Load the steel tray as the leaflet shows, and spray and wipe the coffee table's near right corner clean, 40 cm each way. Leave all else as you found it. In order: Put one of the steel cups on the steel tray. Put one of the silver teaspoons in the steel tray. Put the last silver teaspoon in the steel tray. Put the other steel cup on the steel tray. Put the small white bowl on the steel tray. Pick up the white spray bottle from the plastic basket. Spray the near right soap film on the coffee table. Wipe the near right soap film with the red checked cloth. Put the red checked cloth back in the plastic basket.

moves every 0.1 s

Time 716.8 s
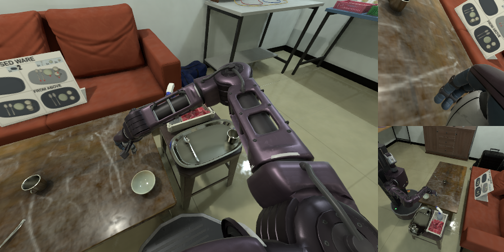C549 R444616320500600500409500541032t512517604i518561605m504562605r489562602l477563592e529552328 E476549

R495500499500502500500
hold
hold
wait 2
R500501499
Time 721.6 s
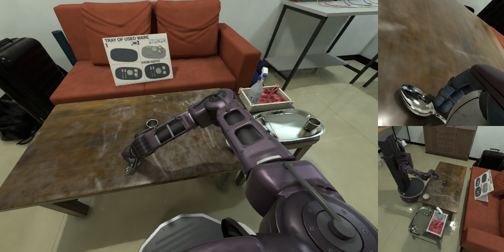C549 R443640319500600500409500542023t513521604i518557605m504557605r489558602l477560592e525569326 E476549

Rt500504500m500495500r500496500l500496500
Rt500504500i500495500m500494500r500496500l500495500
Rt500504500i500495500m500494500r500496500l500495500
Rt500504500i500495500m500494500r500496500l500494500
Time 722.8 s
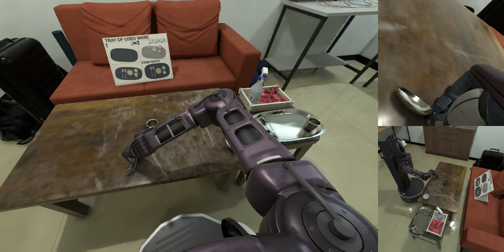C549 R443640319500600500409500542000t513533605i518543606m504541606r489543602l477543592e525569326 E476549

Rm500498499
Rt501508497i499494498m500496499
hold
Rm500497499
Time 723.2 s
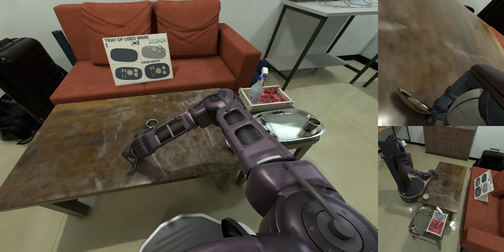C549 R443640319500600500409500542000t513535604i517542605m503539605r489539602l477540592e525569326 E476549

hold
R500498499i500495498
R500489499t501508498
R500480500
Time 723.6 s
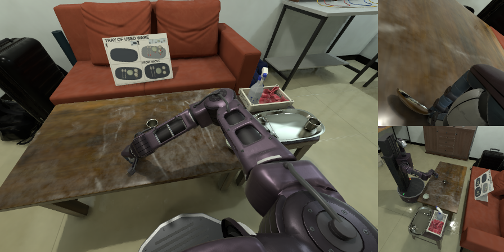C549 R443638319500600500409500542000t513535604i517541605m503539605r489539602l477540592e525568326 E476549

R500474500
R499473499
R499483499m500497499
hold
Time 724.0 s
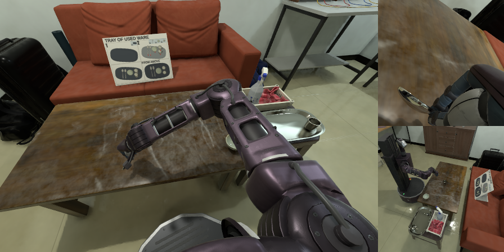C549 R443629319500600500409500542000t513535604i517542605m503539605r489539602l477540592e526562327 E476549

hold
Rt501508497i500494498
R500497499
R503484501500501500500e502486501
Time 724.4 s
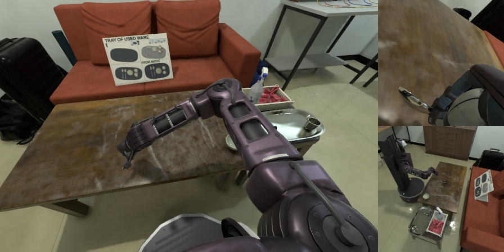C549 R443628319500600500409500542000t513536604i518542605m503538605r489539602l477540592e526562327 E476549

R509470504500503500500e511475503
R526471513501510499500m501497499e525479503
R544479522500517499500e542487502
R552487527500520500500e550491499
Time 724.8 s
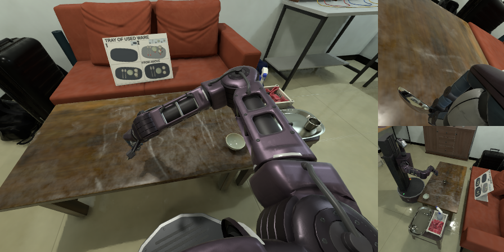C549 R454618325500600500416500554000t513535604i519541605m503538606r489539602l477540592e536554328 E476549

R555494528500521500500t501509497e550497496
R555498529500521499500e549500493
R556499529500521499500
R556500528500521499500
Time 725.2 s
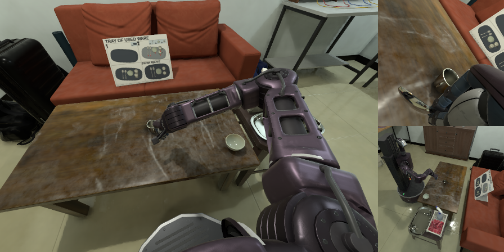C549 R477617337500600500436500577000t513536604i519541605m503538606r489539602l477540592e557554326 E476549

R555499528500521500500
R555499529500521500500i498494497
R557500528500522499500
R556500527501522499500
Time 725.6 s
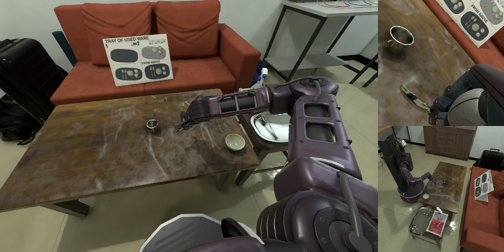C549 R501617349500600500463500593000t512536604i517542605m503538606r489539602l477540592e575555318 E476549

R557499526501523499500e529496482
R557499525500523499500i500493498e526496482
R557499523500523500500e524499482
R557500521500524500500e521501483
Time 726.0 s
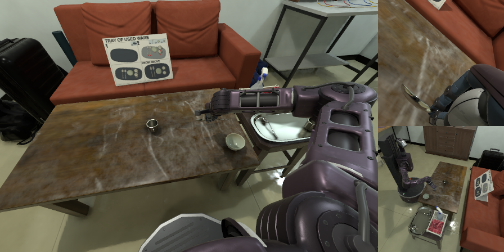C549 R525616360500600500496500600000t512536604i518542605m503538606r489539602l477540592e586554310 E476549

R559499521501525499500e517501484
R559499519500526499500e514501486
R560499517500526499500e512501488
R559499515501527499500e510501489
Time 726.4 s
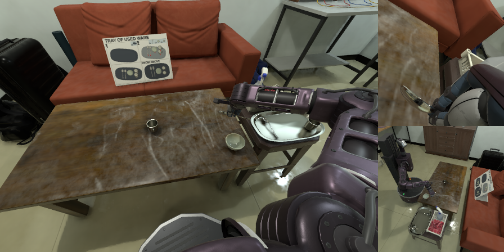C549 R551616369500600500533500594000t512536604i518542605m503538606r489539602l477540592e593554304 E476549

R558499513501527499500e507501492
R557499510500527500500e505500494
R557499508500527500500
R556499506500527499500
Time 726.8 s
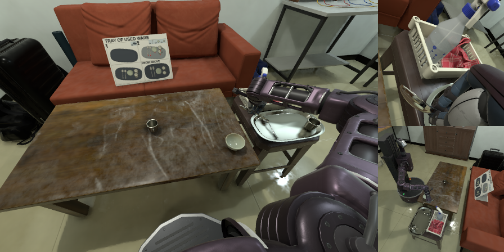C549 R576616374499600500568501574000t512536604i518542605m503538606r489539602l477540592e596555301 E476549

R555499505500527499500
R555500504501527499500
R554502504501527499500
R553507505500526499500
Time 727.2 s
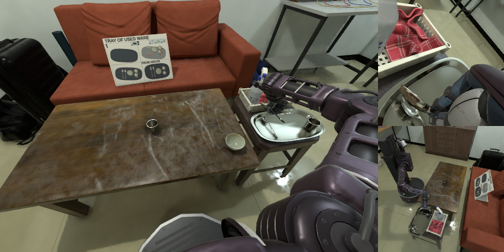C549 R600617376499600500591500541000t512536604i518541605m503538606r489539602l477540592e595555302 E476549

R550514505500525499500
R538525503500519499500
R523534502501511499500
R509534501501505499500e481517516
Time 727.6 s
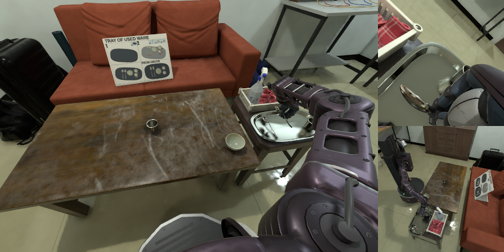C549 R616627378499600500599501514000t512536604i518541605m503538606r489539602l477540592e587561309 E476549

R502528501
R499515501
R499505499
hold
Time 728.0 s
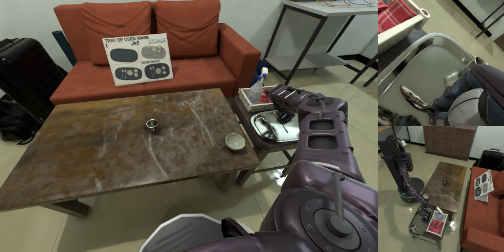C549 R617635378500600500599500513000t512536604i518541605m503538606r489539602l477540592e583565312 E476549

hold
hold
hold
R499499499
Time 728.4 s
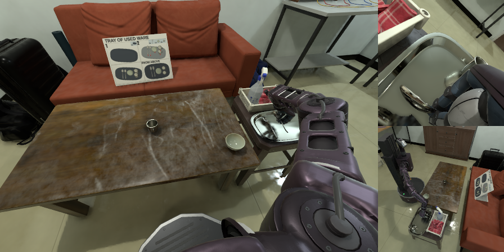C549 R617635378500600500599500513000t512536604i518541605m503538606r489539602l477540592e583564312 E476549

R498498499
hold
hold
hold
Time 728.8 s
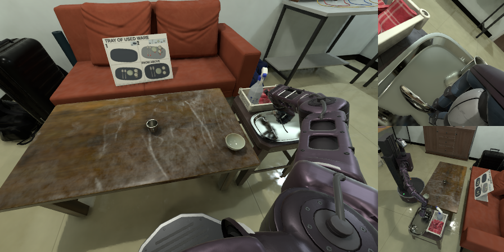C549 R617634378500600500599500513000t512536604i518541605m503538606r489539602l477540592e583564312 E476549

R500505500
R500510500
R500511500
R499508500
